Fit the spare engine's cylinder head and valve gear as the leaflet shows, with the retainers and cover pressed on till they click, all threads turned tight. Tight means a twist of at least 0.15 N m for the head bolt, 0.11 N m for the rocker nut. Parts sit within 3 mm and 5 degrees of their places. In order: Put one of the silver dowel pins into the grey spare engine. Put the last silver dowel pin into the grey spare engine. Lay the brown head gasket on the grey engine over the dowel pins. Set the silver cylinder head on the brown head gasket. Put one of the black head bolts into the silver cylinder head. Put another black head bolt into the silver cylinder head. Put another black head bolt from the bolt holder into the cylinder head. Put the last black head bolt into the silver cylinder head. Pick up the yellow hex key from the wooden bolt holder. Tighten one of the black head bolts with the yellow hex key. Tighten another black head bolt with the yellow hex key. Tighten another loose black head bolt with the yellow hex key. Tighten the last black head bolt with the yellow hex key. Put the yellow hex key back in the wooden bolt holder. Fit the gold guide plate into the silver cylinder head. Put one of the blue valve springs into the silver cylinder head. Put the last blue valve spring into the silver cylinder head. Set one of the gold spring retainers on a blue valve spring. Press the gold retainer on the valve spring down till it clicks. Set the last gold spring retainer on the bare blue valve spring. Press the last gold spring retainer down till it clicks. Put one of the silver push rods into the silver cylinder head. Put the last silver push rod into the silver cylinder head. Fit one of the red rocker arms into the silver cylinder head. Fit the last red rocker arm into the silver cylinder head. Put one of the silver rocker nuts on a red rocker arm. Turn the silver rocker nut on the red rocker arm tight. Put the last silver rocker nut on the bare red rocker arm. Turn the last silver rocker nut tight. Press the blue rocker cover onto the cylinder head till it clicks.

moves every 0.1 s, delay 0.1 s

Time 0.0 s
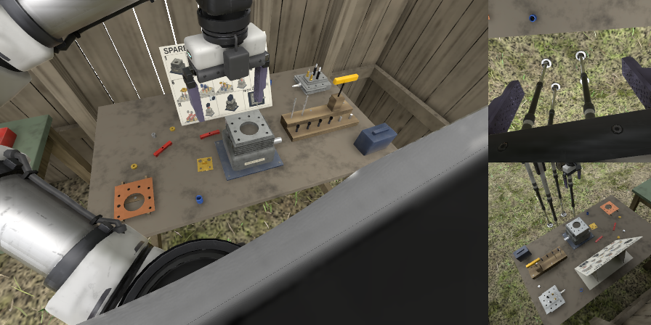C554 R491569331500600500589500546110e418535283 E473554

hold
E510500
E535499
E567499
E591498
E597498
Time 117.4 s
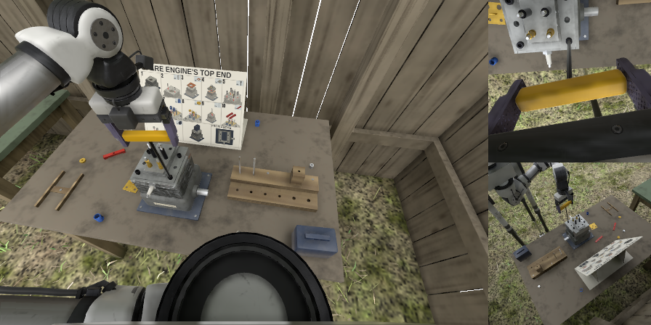C553 R446591329501600500599499488099e410553247 E500554

hold
hold
R499495500
R499489500499496501500
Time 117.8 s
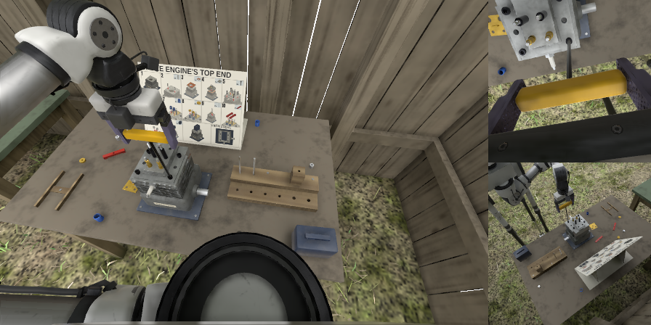C553 R446591329501600500599499485099e410553247 E500554

R500489500499476501500
R500494500500453501500
R500499500500439500500e510471489
R500500500500436500500
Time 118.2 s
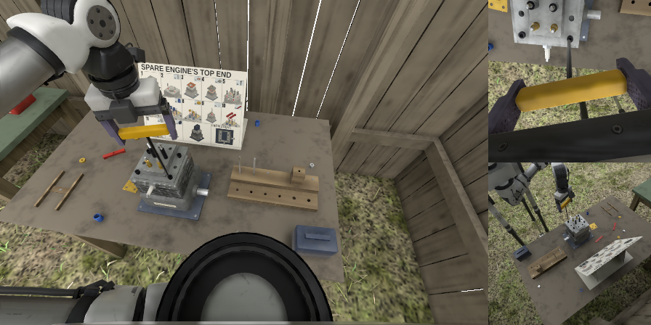C553 R445588329500600500593500537099e413545245 E500554

R500500500500435500500e507483495
R500500500500436500500e501498499
R500500500500436499500e500500499
R500500500500436500500e500500500
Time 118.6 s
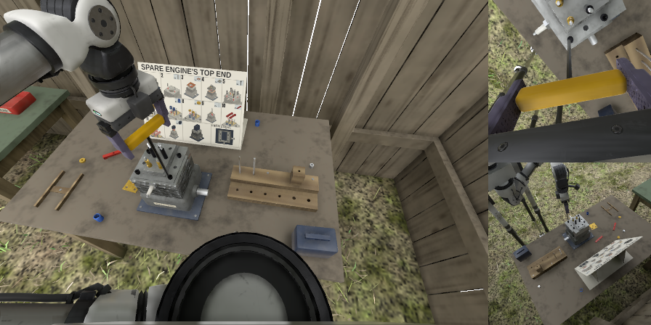C553 R445588329500600500530500595099e415540244 E500554

R500499499500435500500e500501501
R501500500500436500500e500501500
R500500500500436500500e500500500
R500500500499436500500e500500501
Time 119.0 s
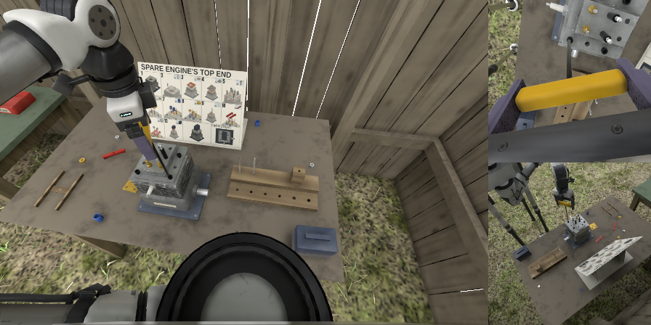C553 R445588329500600500445500584099e415540244 E500554

R500500500500435500500e499501500
R500500500500435500500e500500500
R500500500500435500500e502496498
R500500500500436500500e501499500
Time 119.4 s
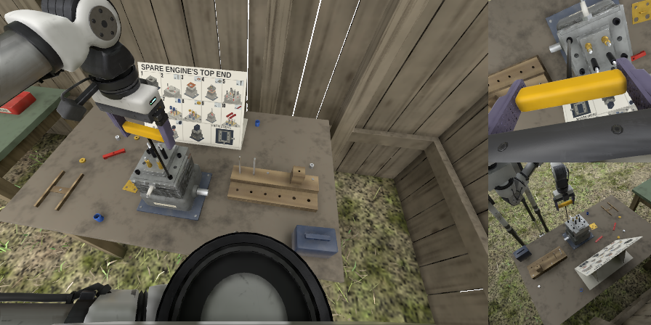C553 R446588329500600500401500510099e415540244 E500554

R500500500500436500500e499501500
R500500500500436500500e499501500
R500500500500435500500e499503501
R500500500500435500500e500500500
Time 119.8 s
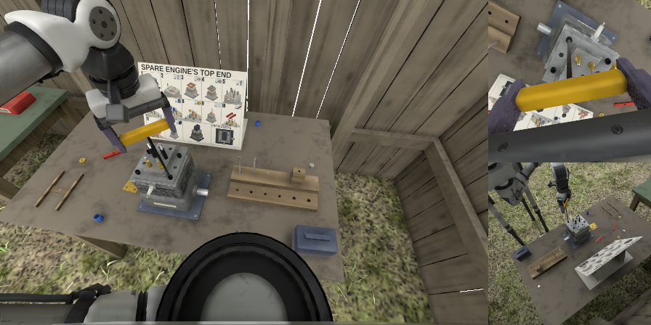C553 R445588329500600500429500429099e415540244 E500554

R500499500500436500500e500500500
R500500500499436500500e501497501
R500500500499436500500e501498500
R500500500500439500500e499502501
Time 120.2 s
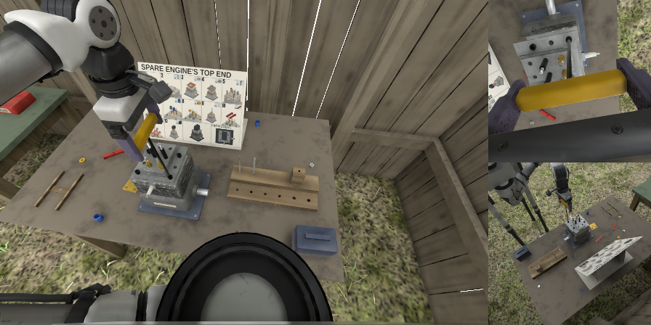C553 R445588329500600500510500400099e415540244 E500554

R500500500500460500500
R500500500500483500500
hold
hold
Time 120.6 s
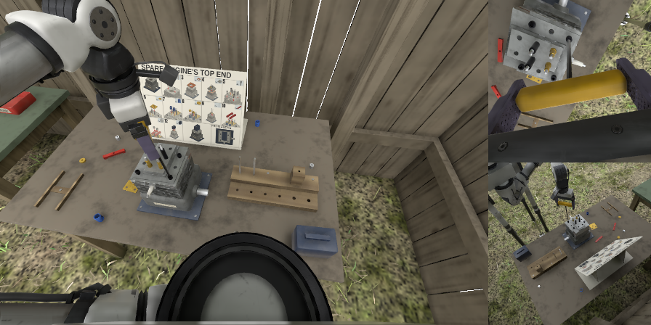C553 R445589329500600500544500410099e415540244 E500554

R500502500
R501504500e498505500
R501508500
R500508500500504500500
R499506500500524500500
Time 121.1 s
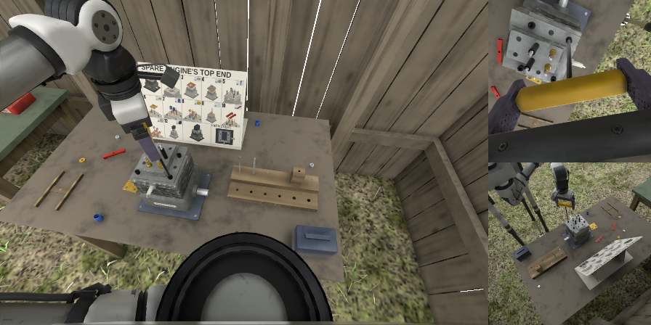C553 R446591329500600500544500410099e414542244 E500554

R500503500500547500500
R500502500500561500500
R500502500500565500500e494517504
R500502499500565499500e497510501
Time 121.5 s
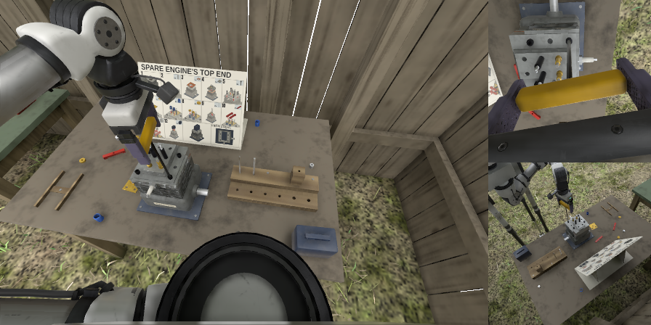C553 R446591329500600500482500402099e411550247 E500554

R500502499500565499500e500500498
R500502499500565500500e501498499
R500502499499565500500e500500500
R500502499499565500500e499503501
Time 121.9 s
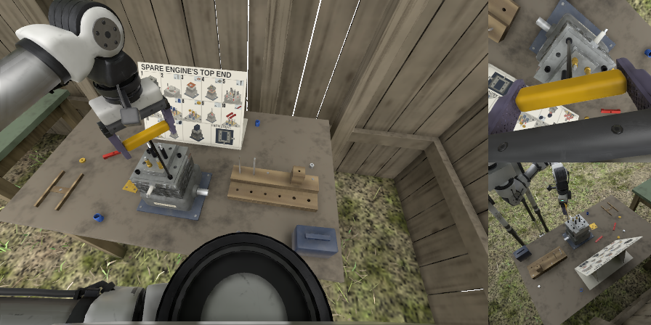C553 R446591329500600501412500452099e411550246 E500554

R500502499499565500500e499503502
R500502499499565500500e500499500
R500502499499565500500e500501501
R500502499499565500500e502495500
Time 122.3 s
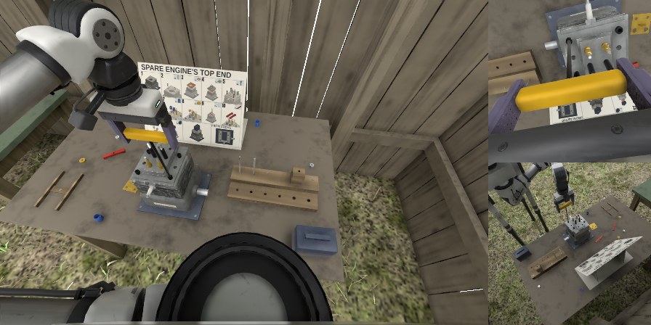C553 R446591329500600501407499537099e411550246 E500554

R500502499499565500500e499503503
R500502499499565500500e500499501
R500502499499565501500e500501502
R500502499499565501500e501497500
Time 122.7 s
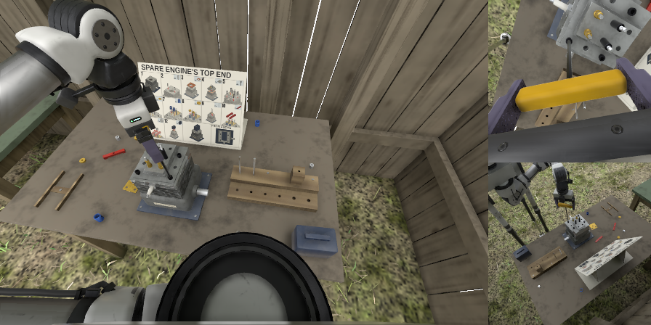C553 R446591329500600501470499595099e411550246 E500554

R499502499499565501500e501497500
R499502499499565501500e500500501
R499502499499565501500e500500501
R499502499499566501500e499502502
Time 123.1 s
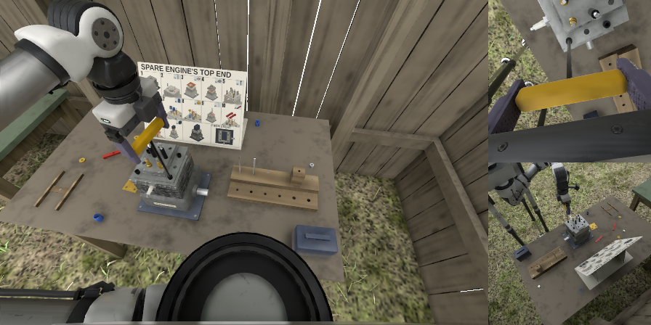C553 R446591329501600501545499589099e411550246 E500554

R499502499499565501500e501496500
R499502499500565501500e499503501
R499502499500561501500
R499502500499541501500
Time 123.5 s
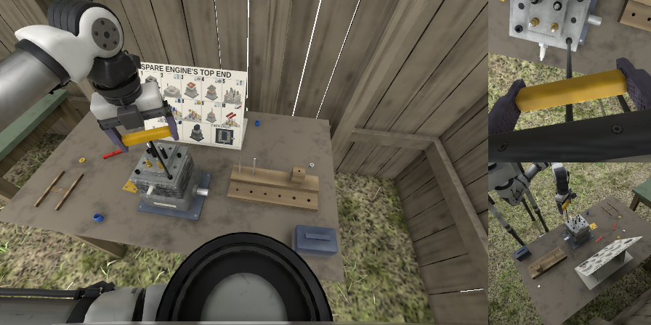C553 R446591329501600501600499510099e410553247 E500554

hold
hold
hold
R499495499
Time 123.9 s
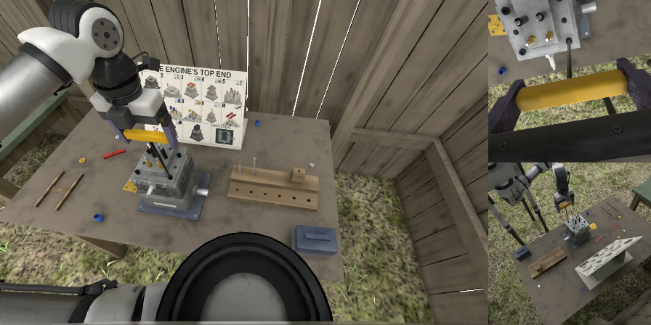C553 R446591329501600500599499485099e410554248 E500554

R499488499500496501500
R499488499500476501500e506480497
R501494500500453501500e508473492
R501499500500439500500e510471490
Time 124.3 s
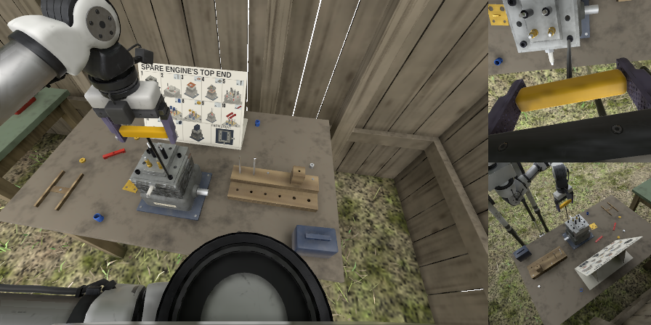C553 R446588329499600500599501516099e412548246 E500554

R501500500500436499500
R499500500500436499500e507483494
R500500500500436500500e505488497
R500500500500436500500e501497500
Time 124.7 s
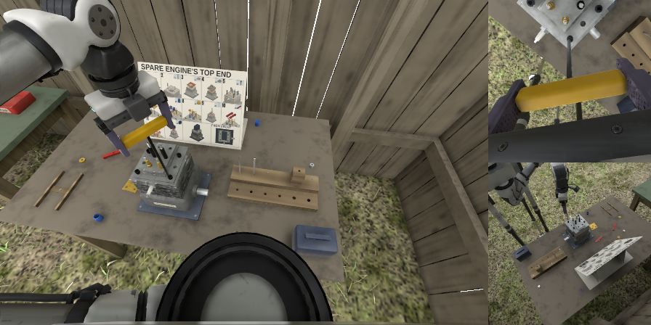C553 R446588329500600500551500586099e415540244 E500554

R500500500500435500500e499502501
R500500500500435499500e500500500
R500500500500436500500e500500500
R500500500500436500500e500501500
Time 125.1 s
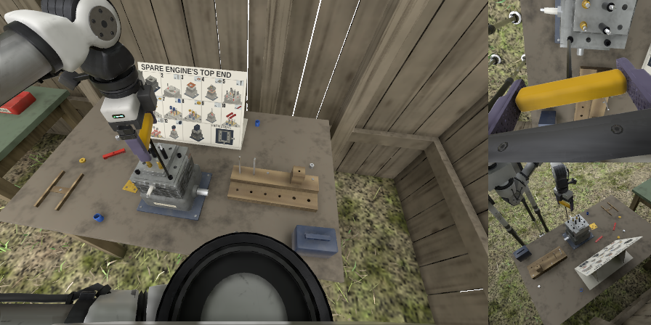C553 R446588328500600500475500597099e415540244 E500554

R500500500500436500500e500501500
R500500500500435500500e500500500
R500499500500435500500e500499500
R500500500500436500500e500501501
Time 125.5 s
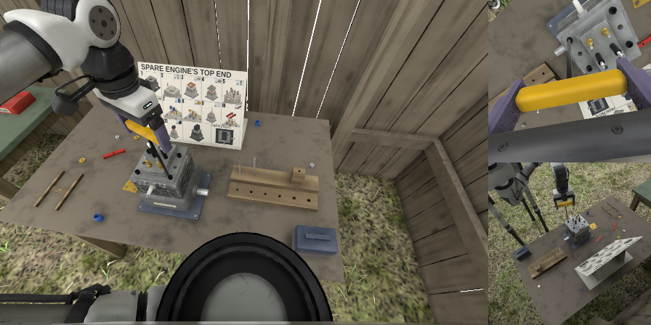C553 R446588329500600500405500532099e415540244 E500554

R500500500500436500500e500500500
R500500500500436500500e500500500
R500500500500435500500e500500501
R500500500500435500500e498504501
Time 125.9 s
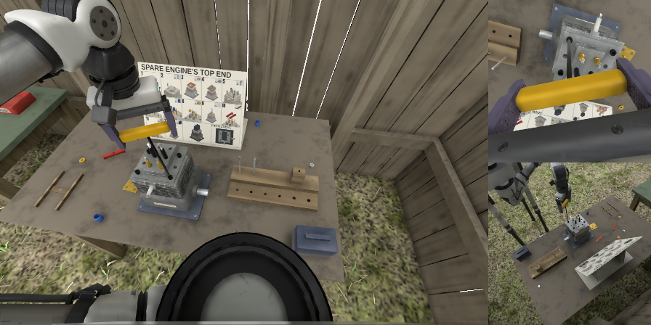C553 R446588329500600500415500447099e415540244 E500554

R500500500500436500500e500500500
R500500500500436500500e500500500
R500500500499435500500e502495499
R500500500500435500500e501498500
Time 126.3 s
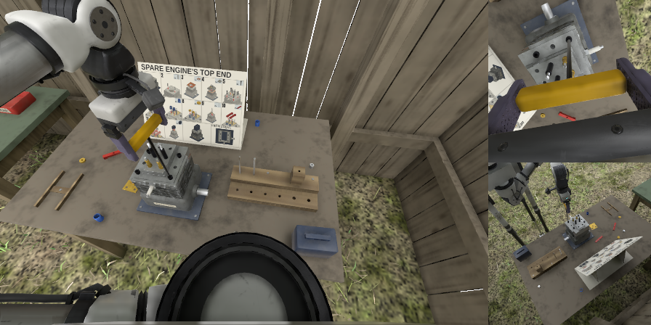C553 R446588329500600500488500401099e415540244 E500554

R500500500500440500500e498504501
R500500500500460500500e496509502
hold
hold
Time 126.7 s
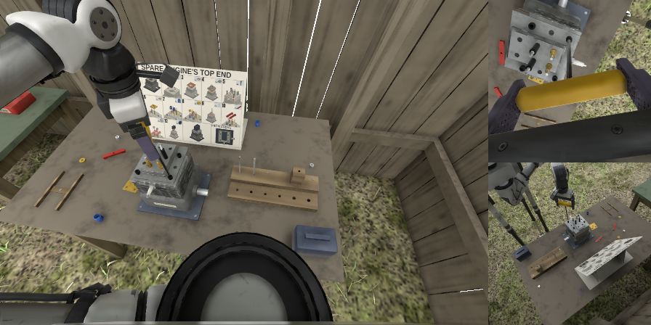C553 R446588329500600500544500410099e414542244 E500554

R500500500500500500500
hold
R500501500
R500503500
R501506500
R500509500
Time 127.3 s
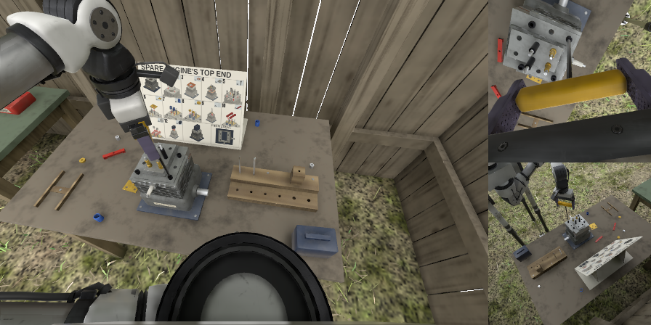C553 R446589329500600500544500410099e414542244 E500554

R500508500500512500500
R500504500500534500500
R500502499500552500500
R500502500500559500500e493521505
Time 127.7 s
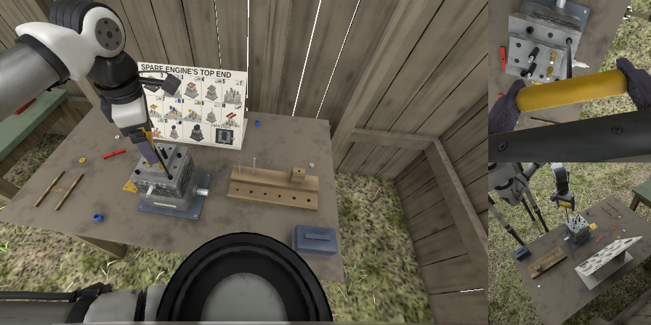C553 R446591329500600500526500404099e413545245 E500554

R500502499500560499500e496513503
R500502500500561500500e498506501
R500502499500561500500e500501500
R500502500499561500500e501496499
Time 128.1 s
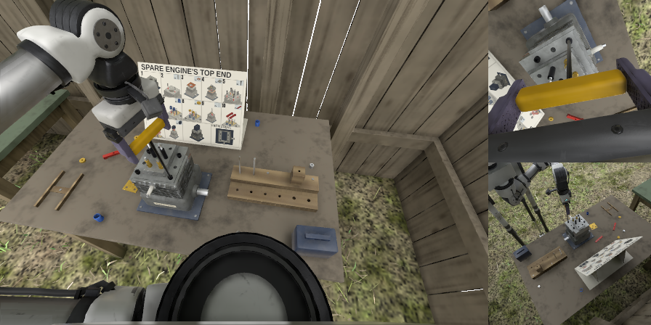C553 R446592329500600501439500421099e411551246 E500554

R500502499499560500500e500500500
R500502499499560500500e501498500
R500502499499561500500e499503501
R500502499499561500500e501497500
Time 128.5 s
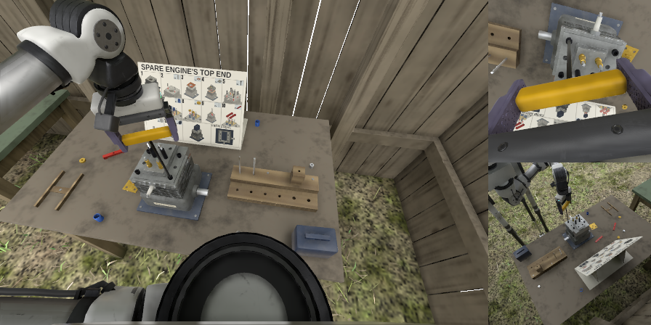C553 R446591329500600501400500491099e411550246 E500554

R500502499499561500500e499503502
R500502499499560500500e501497500
R500502499499561500500e499503502
R500502499499561500500e501498501
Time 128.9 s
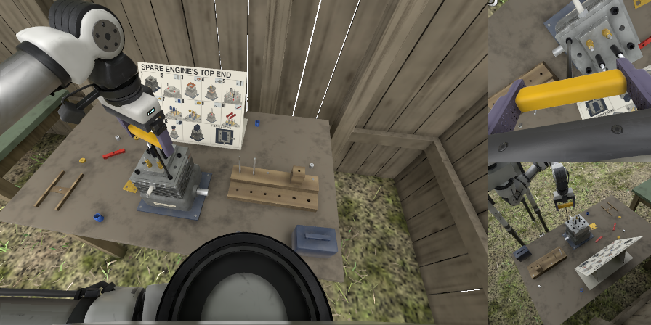C553 R446592329500600501419499559099e411551246 E500554

R500502499499561501500e499503503
R500502499499560501500e501497501
R500502499499560501500e499502502
R499502499499560501500e501497500
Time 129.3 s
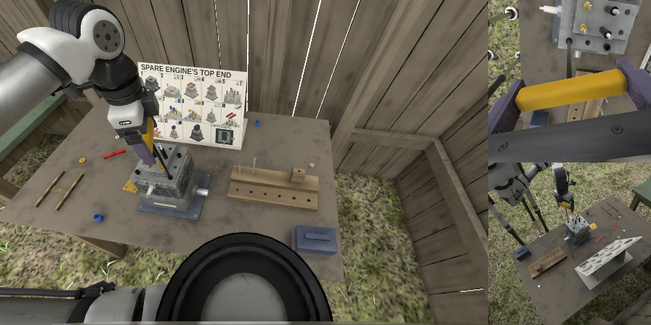C553 R446592329500600501499499600099e411551246 E500554

R499502499499561501500e500500501
R499502499499561501500e502494499
R499502499499548501500e501497500
R499502499499526501500
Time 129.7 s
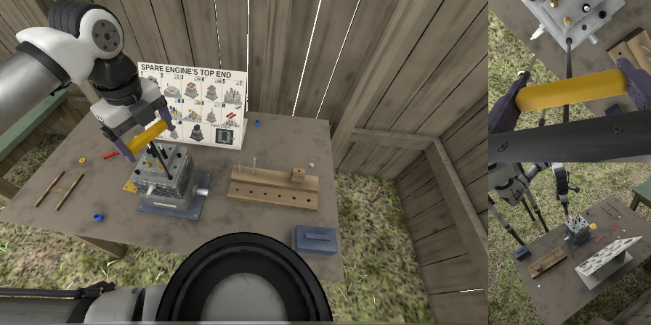C553 R446592329501600501573499569099e411550246 E500554

hold
hold
hold
R500494499
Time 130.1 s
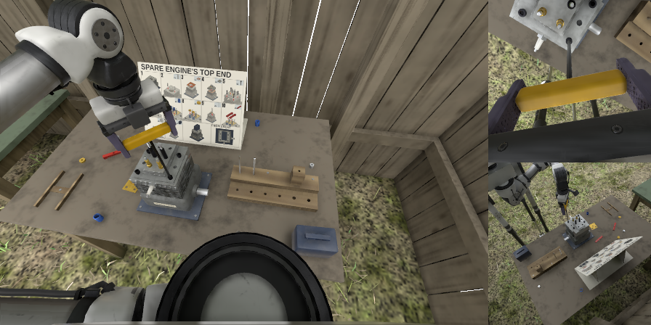C553 R446592329501600501581499559099e411550246 E500554

R500488499499496501500
R500489499499476501500
R500495500500454500500
R500499501500440500500e511471491
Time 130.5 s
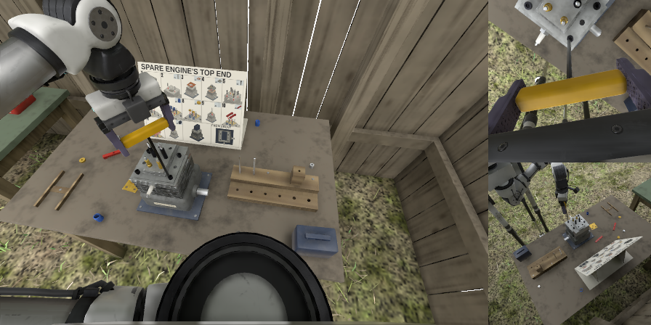C553 R446588328500600500560500580099e413545245 E500554

R500500501500437500500e507482494
R500500500500437500500e502494498
R500500500500437499500e499501499
R500500500500437500500e499501500
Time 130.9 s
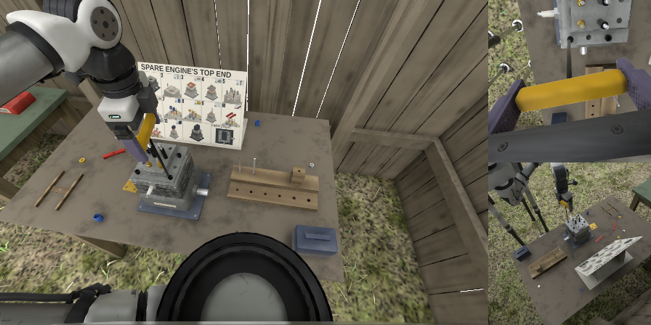C553 R446589329500600500478500597099e415540244 E500554

R500500500500437500500e500501500
R500500500500437500500e500502500
R500500500500440500500e501499499
R500500500500461500500
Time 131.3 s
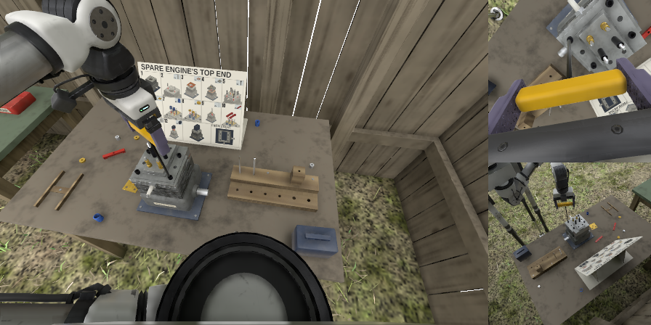C553 R446588329500600500412500547099e415540244 E500554

R500500500500483500500
hold
hold
R500502501
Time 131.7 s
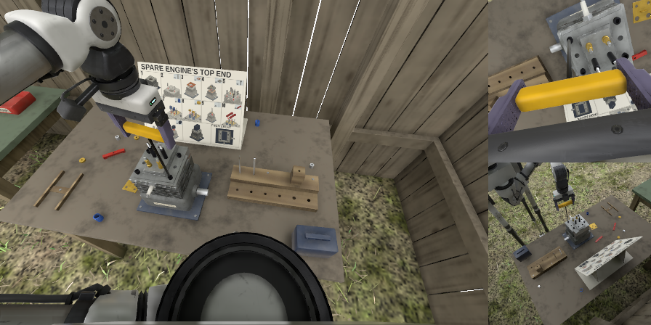C553 R446589329500600500406500533099e415539243 E500554

R500505502
R500508502
R500509501500503500500
R499506500500517500500
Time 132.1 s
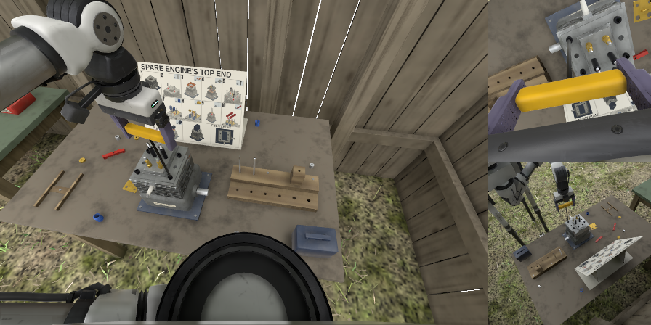C553 R446591329500600500406500534099e415541244 E500554

R500503500500532500500
R500502500500541500500
R500502500500544500500
R499502500500545500500
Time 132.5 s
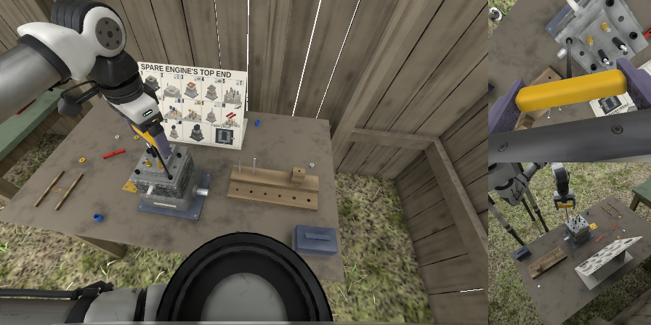C553 R446592329500600500434500575099e412547246 E500554

R499502500500542500500e498505501
R499502500500528500500e501496498
hold
hold
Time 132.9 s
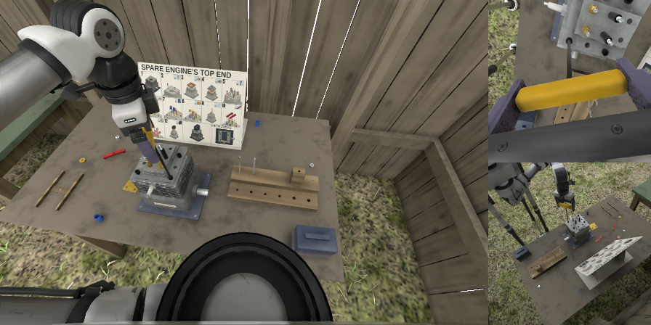C553 R446592329501600500467500594099e412549246 E500554

hold
R499502500500496501500
R500501500500492501500
R499495500500493500500
R499488500500495500500
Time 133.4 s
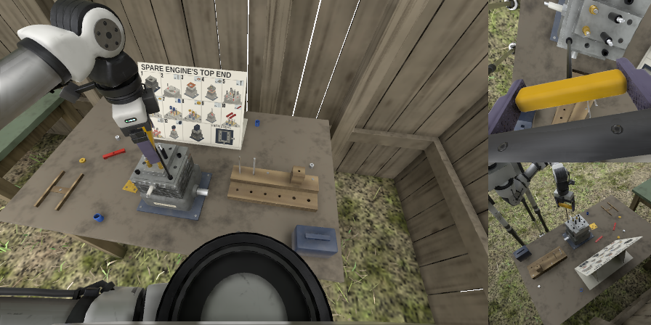C553 R446592329500600500461500592099e412547246 E500554

R498479501500489500500
R498473503500477501500
R495466506500461500500e508479504
R493462508500448500500e506486509
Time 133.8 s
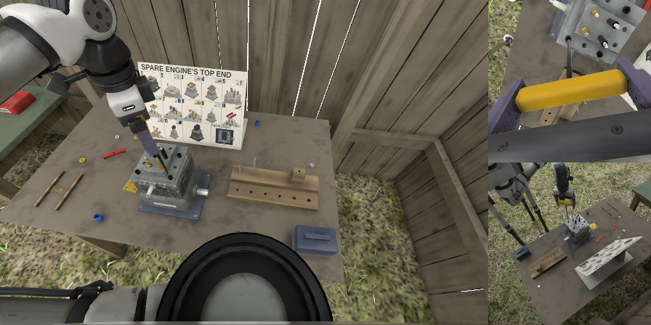C553 R445583330500600500442500581099e415540246 E500554

R491462510500441499500e503494514
R489465512499439500500e502495517
R487470515499439500500e502497520
R484475518500439500500e502498522
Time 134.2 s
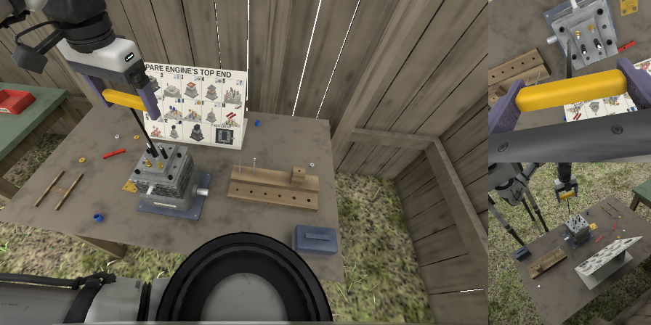C553 R441570334501600500403501525099e415538251 E500554

R481483522500438500500e502501522
R478489525500438500500e502501523
R478500525499438500500e503499520
R480508524500439500500e503498514
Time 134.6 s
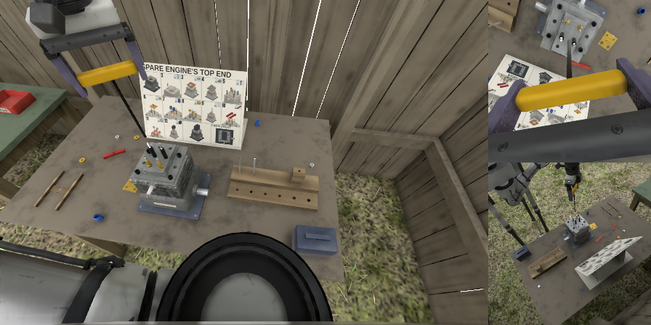C553 R433562343501600500424501435099e417538262 E500554

R484518519500439500500e502499508
R487524514500438501500e499503504
R492530509499438500500e498503500
R495534506500439500500e496508498
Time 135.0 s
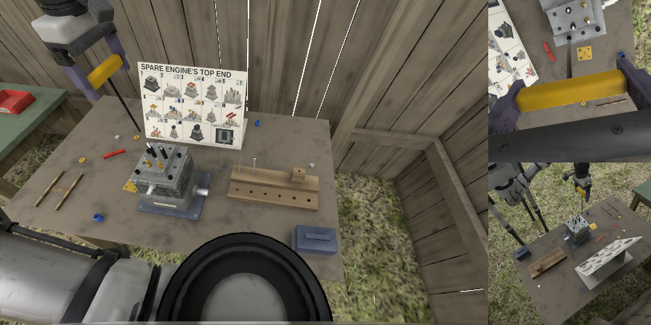C553 R427570350500600500499500400099e417539264 E500554

R497536503500441500500e496508496
R498534502500446500500
R499526501500459500500
R500517500500474500500
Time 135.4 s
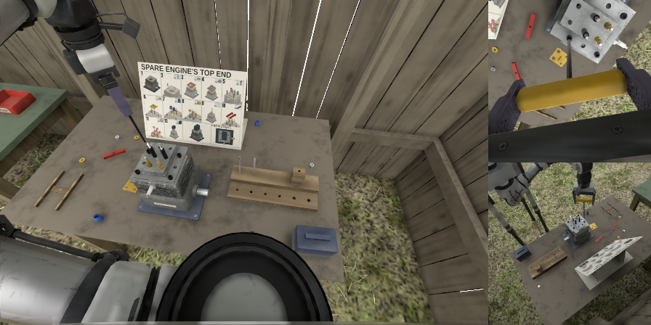C553 R425584351500600500569501428099e416541262 E500554

R500508500500487500500
hold
hold
hold
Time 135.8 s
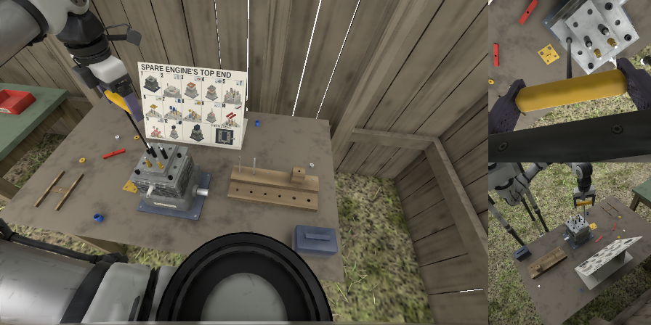C553 R425587351500600500580501440099e415540262 E500554

R500501500500509500500
R499503499500517500500
R499505499500521500500
R498505498500520500500
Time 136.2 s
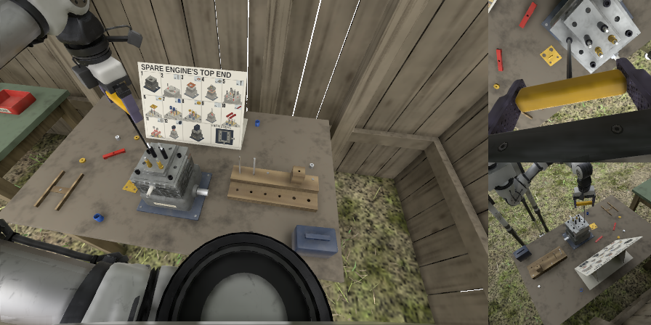C553 R425588351500600500571500429099e415542262 E500554

R499507499500513500500
R499508499
R500506500500501500500
hold
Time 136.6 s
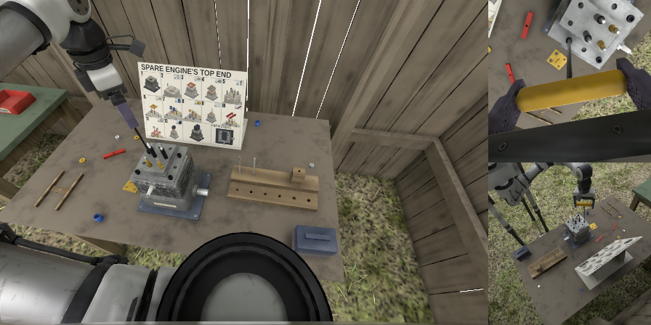C553 R425590351500600501559501419099e414544261 E500554

hold
R500500500500524500500
R500500500500549500500
R500501500500563500500
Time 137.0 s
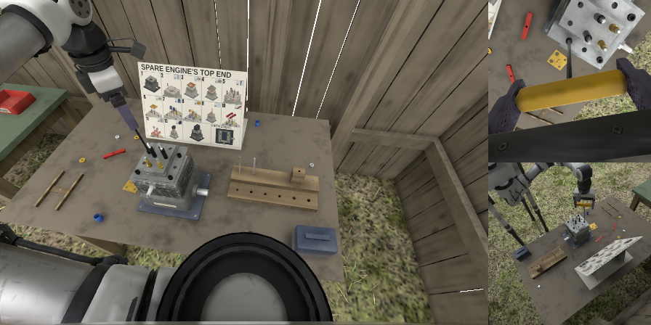C553 R425591351499600501541501409099e413547262 E500554

R500501500500563499500
R500501500500563499500e498508501
R500501499500564499500e499503500
R501501499500564500500
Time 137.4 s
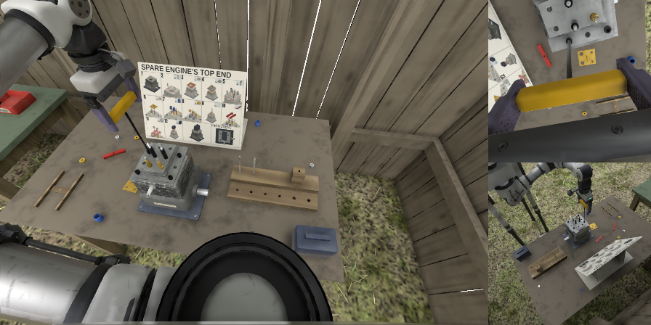C553 R425590351499600501457500410099e412550263 E500554

R501501499500564500500e500500500
R500501500499564499500e501499501
R500501499499564499500
R501501499499564500500e500500501
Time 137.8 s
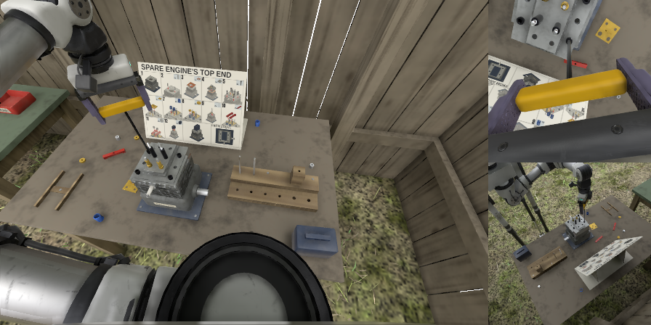C553 R425590351500600501403500476099e412551263 E500554

R501501499499564500500e500499500
R500501499499564500500
R500501499499564500500e501498501
R500501499499564500500
